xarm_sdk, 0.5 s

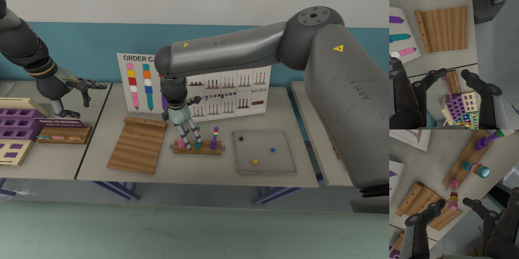R 480 77 181, -1 0 -100, -78 -63 1, 34, tips 0 -27 145, 23 102 129, 0 25 146, -23 100 132. L 446 377 334, 0 -1 -100, -95 30 0, 27, tips 0 23 144, 23 -100 131, 0 -22 146, -23 -102 129. Base. Head 2 59. Camera 124 5 761, 52 2 -86, 4 -100 0
right.set_servo_cartesian([480.1, 76.8, 181.0, 179.4, 0.6, -50.8])
right.set_gripper_position(229)
right.move_thumb(0.0, -26.7, 145.1)
right.move_index(23.0, 102.3, 129.2)
right.move_middle(0.0, 24.9, 146.2)
right.move_ring(-23.0, 99.6, 131.8)
left.set_servo_cartesian([446.3, 377.1, 333.6, -179.8, -0.4, -107.3])
left.set_gripper_position(183)
left.move_thumb(0.0, 23.1, 144.3)
left.move_index(23.0, -100.2, 131.4)
left.move_middle(0.0, -21.7, 146.3)
left.move_ring(-23.0, -102.4, 129.1)
base.move(0.0, 0.0, 0.0)
head.move(2.0, 58.6)

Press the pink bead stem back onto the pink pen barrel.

right.set_servo_cartesian([480.6, 77.2, 193.8, 179.3, 0.5, -50.8])
right.set_gripper_position(231)
right.move_thumb(0.0, -27.2, 144.4)
right.move_index(23.0, 102.0, 129.1)
right.move_middle(0.0, 25.0, 146.1)
right.move_ring(-23.0, 103.5, 128.1)
left.set_servo_cartesian([446.2, 377.2, 333.7, -179.8, -0.4, -107.3])
left.set_gripper_position(184)
left.move_thumb(0.0, 23.2, 144.3)
left.move_index(23.0, -102.6, 129.0)
left.move_ring(-23.0, -102.5, 129.1)
base.move(0.0, 0.1, 0.0)
